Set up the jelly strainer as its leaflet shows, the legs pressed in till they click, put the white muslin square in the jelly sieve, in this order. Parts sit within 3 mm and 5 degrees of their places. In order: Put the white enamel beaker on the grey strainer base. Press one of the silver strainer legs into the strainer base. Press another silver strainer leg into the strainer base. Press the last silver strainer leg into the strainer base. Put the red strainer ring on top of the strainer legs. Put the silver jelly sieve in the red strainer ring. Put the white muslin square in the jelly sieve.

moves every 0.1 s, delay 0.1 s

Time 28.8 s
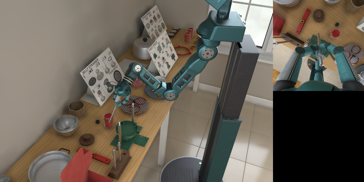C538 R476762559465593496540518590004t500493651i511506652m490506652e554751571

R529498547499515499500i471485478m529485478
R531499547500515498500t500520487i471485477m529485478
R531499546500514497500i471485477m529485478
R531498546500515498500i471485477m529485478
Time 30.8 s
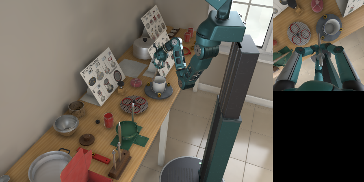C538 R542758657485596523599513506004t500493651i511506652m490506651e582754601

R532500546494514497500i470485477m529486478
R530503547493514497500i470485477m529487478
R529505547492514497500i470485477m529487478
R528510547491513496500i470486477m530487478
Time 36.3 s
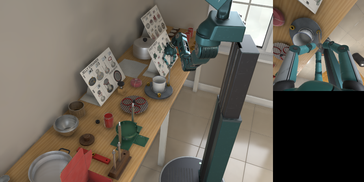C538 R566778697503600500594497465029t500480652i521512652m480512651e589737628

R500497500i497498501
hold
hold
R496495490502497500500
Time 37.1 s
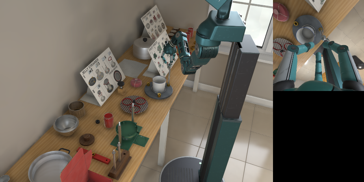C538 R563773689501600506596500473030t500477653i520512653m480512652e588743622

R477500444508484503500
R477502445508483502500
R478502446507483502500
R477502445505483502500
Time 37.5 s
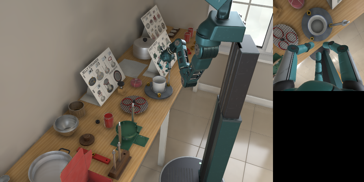C538 R553772667494598519600506496030t500477653i520512653m480512652e587754603

R476501446504483502500
R475501446502482502500
R476500447501481501500
R475500448501481501500
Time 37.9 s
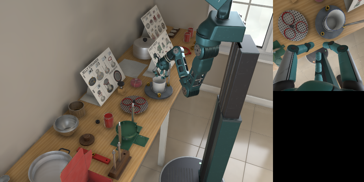C538 R544772644487596524597508521030t500477653i520512653m480512652e588759587

R474500448500482501500
R474499448499481501500
R474499448499481501500
R474499448499481500500
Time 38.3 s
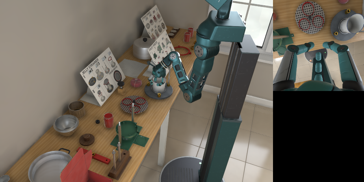C538 R533772622480596520588509547030t500477653i520512653m480512652e589761577

R474499448499481500500
R475499448498480500500
R476499448498480501500
R476499447498480501500
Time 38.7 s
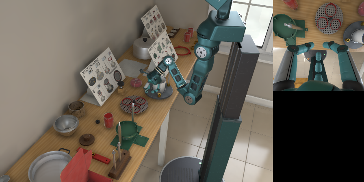C538 R523772600475596514572509569030t500477653i520512653m480512652e589761574

R477499446498481501500
R477499446499481500500
R477499447499480500500
R476499447499480500500
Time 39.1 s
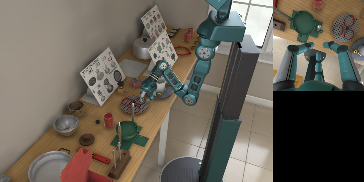C538 R513771575472596505547509588030t500477653i520512653m480512652e583761572

R476499447499481500500
R476499446500481499500
R475499446500481498500
R474499446500481497500
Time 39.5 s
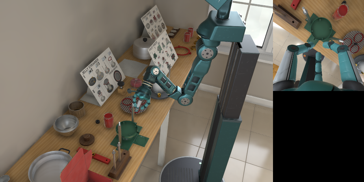C538 R505771555473596499525508597030t500477653i520512653m480512652e575759570

R474498447501482496500
R473497447502482495500
R473496447502482493500
R473497446503483492500
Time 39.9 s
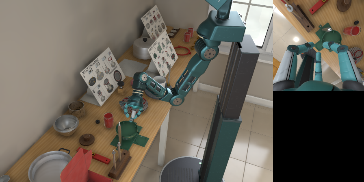C538 R493770530481598495496505600030t500477653i520512653m480512652e554751560

R473497446503483492500
R474499447504484492500
R477501452504485492500
R484505465503489494500
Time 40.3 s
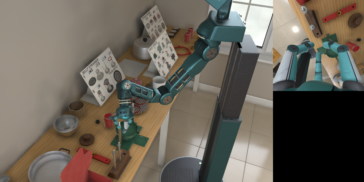C538 R485770510493600497475501597030t500477653i520512653m480512652e541739549

R490506479501493496500
R495505490500497498500
R497502496
hold
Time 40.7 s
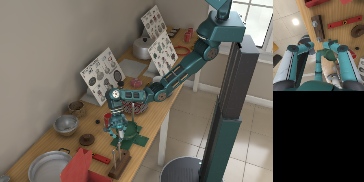C538 R480772500501600500464500593030t500477653i520512653m480512652e533728542

R500501500
hold
hold
R499508500
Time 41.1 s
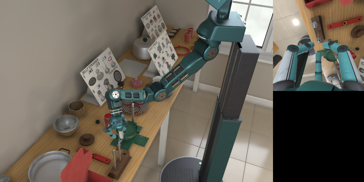C538 R480772499500600500464500593030t500477653i520512653m480512652e533728542

R500517501
R500524502
R500526501
R500526500
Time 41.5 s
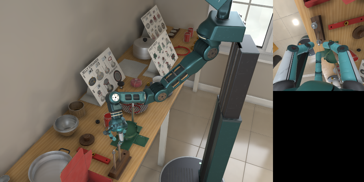C538 R480778500500600500464500593030t500477653i520512653m480512652e533729542

R500526500
R500526500
R500525500
R500520500
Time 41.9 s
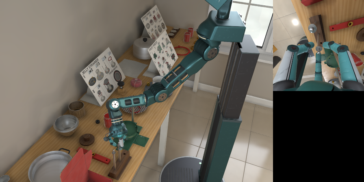C538 R480789500501600500464500593030t500477653i520512653m480512652e534730542

R500514500
R499507500
hold
R500500500
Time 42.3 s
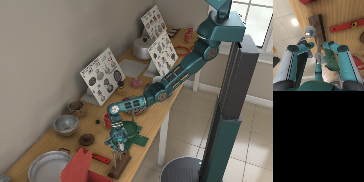C538 R480796500500600500464500593030t500477653i520512653m480512652e533729542

hold
Rt500503500i497498500m502499501
Rt500506500i495497500m504498501
Ri495497500m504498500
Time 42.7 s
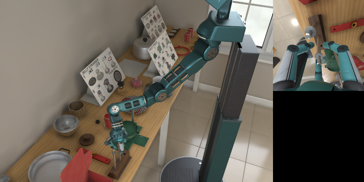C538 R480796500500600500464500593029t500478653i519511653m480512652e533729542

Rt500506500i495497500m505497500
Rt500506500i495497500m505497500
Rt500506500i495497500m505497500
Rt500506499i494497499m506497499
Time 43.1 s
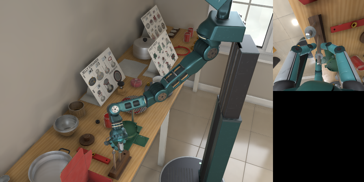C538 R480796500500600500464500593015t500485653i513508653m485509653e533729542

Rt500506499i494497499m506497499
Rt500505498i493496497m506496497
Rt500513493i482490488m517490489
Rt500521486i472484478m527484479
Rt500524484i470483475m529483476
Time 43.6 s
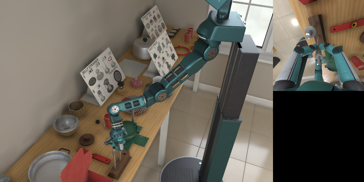C538 R480796500500600500464500593006t500490652i510505653m489506652e533729542

Rt500523485
hold
R500498500
R500489500
R500478500
R500469501
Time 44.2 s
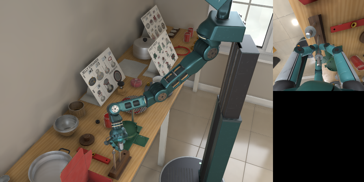C538 R480795500500600500464500593005t500491652i509505652m489506652e534729542

R499465504500501501500
R493466516498505504500
R487469531496509507500
R485475543495512509500
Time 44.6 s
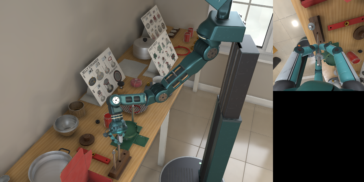C538 R478779504496600498469501595005t500491652i509505652m489506652e536733547

R485480549495514510500
R488485552495515511500
R490487553496516511500
R495490554497516509500
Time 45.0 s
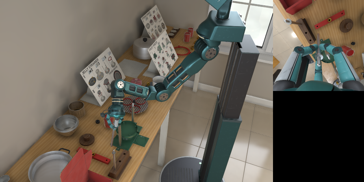C538 R471771524480598492488505599005t500491652i509505652m489506652e542742559

R499491554497517507500
R504493555497517506500
R509495556498518505500
R513497555498518503500
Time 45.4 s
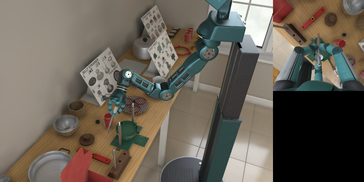C538 R471768547468595494511510599005t500491652i509505652m489506652e550748569

R516499554498518501500
R518500553499518500500
R519501553499518499500
R519501552499518499500
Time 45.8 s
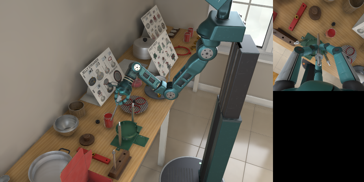C538 R476767567465594499534513593005t500491652i509505652m489506652e556752575

R519501552499518499500
R520501552499518499500
R520501553499518499500
R521501552499518499500
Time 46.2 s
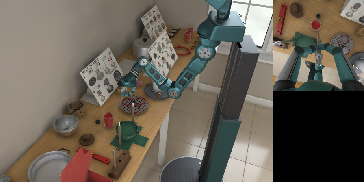C538 R484767589467594506556515581005t500491652i509505652m489506652e563754581

R521501552500518500500
R521501552500518500500
R522501552499518500500
R522500551499518500500
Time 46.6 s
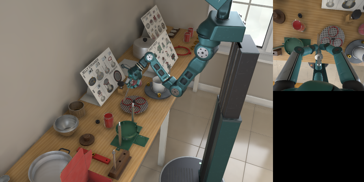C538 R493768612470595512576516564005t500491652i509505652m489506652e568755586

R522500551499518500500
R522501551499518499500
R522501552499518499500
R522501552499518499500
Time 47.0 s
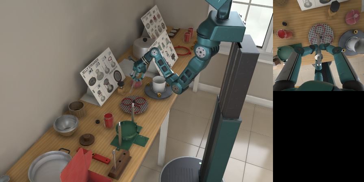C538 R502768633474595517589517542005t500491652i509505652m489506652e571755593

R521502552498518498500
R520502553496517497500
R519502553495517497500
R518502553494517496500
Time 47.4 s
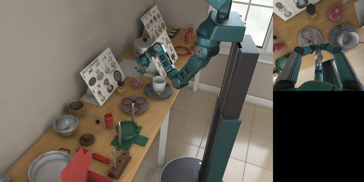C538 R511769656481596519597516517005t500491652i509505652m489506652e572751602

R518503553493516495500
R519504554492516495500
R519505553492516495500
R519509551492515495500
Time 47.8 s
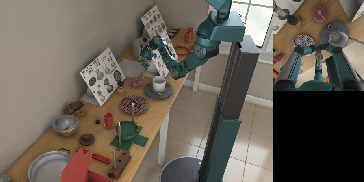C538 R520771681493599510599508489005t500491652i509505652m489506652e569739621

R517513546492513495500
R512520531494508496500
R506524514498504498500
R501523503
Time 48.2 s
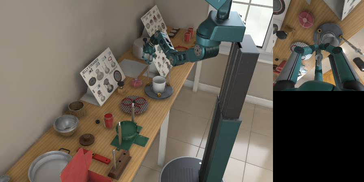C538 R526777696500600500596500473005t500491652i509505652m489506652e569728631

R499515499
R499508499
R500505500
hold
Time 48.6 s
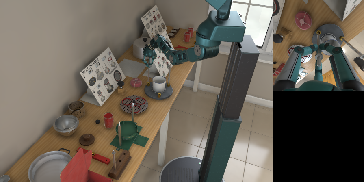C538 R526784697500600500596500472005t500491652i509505652m489506652e569727632

hold
Rt500522486m528484478
hold
hold
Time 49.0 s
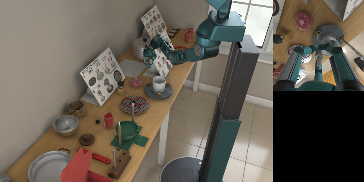C538 R526784698500600500596500472005t500491652i509505652m489506652e569728632

hold
R500504500
R499508500
R499509500
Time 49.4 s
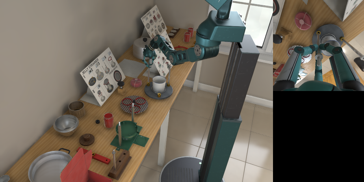C538 R526785697500600500596500472005t500491652i509505652m489506652e569728632

R499509500
R500509500
R500508500
R500504500
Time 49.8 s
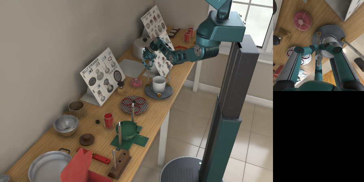C538 R526789697500600500596500472005t500491652i509505652m489506652e569727632

hold
hold
R500505500
R500509500
